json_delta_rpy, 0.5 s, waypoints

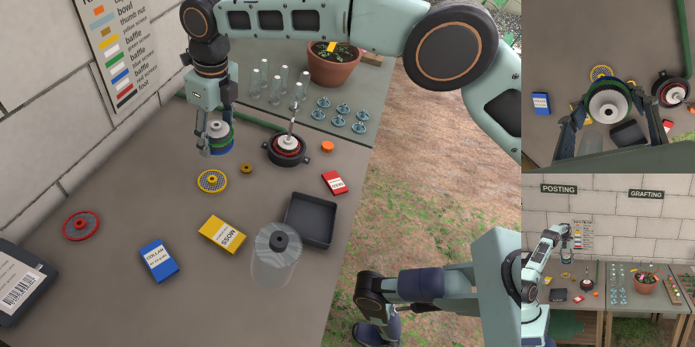R 679 -165 157, -2 0 -100, -25 -97 1, 76. Base. Camera 468 301 666, 13 -62 -78, -95 -30 8

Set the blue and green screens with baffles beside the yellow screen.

{"arm": {"position": {"x": 13.9, "y": 15.3, "z": -72.0}, "rotation": {"roll": 0.3, "pitch": -0.4, "yaw": 1.7}, "grip": 0.49}, "base": {"forward": -0.1, "left": 0.1, "turn_left": 0.0}}
